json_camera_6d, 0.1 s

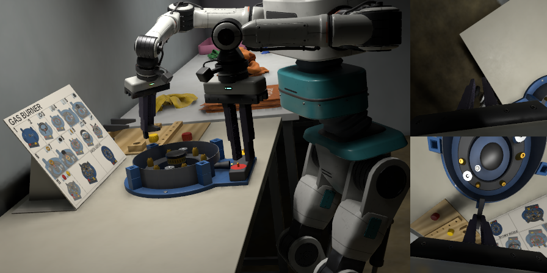R -176 -33 1856, -5 85 52, -80 27 -53, 11. L 82 38 1311, 14 95 27, -82 -5 57, 21. Base. Camera 587, -14 -95 -28
{"right": {"position": [-0.176, -0.033, 1.856], "rotation": [0.598, 0.442, -0.669, -0.800, 0.273, -0.535], "gripper": 0.011}, "left": {"position": [0.082, 0.038, 1.311], "rotation": [-0.560, 0.303, -0.772, -0.817, -0.045, 0.575], "gripper": 0.021}, "base": [0.000, 0.000, 0.000]}

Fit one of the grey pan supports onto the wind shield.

{"right": {"position": [-0.165, -0.029, 1.839], "rotation": [0.565, 0.446, -0.694, -0.824, 0.263, -0.501], "gripper": 0.000}, "left": {"position": [0.082, 0.038, 1.311], "rotation": [-0.560, 0.302, -0.772, -0.817, -0.046, 0.575], "gripper": 0.021}, "base": [0.000, 0.000, 0.000]}
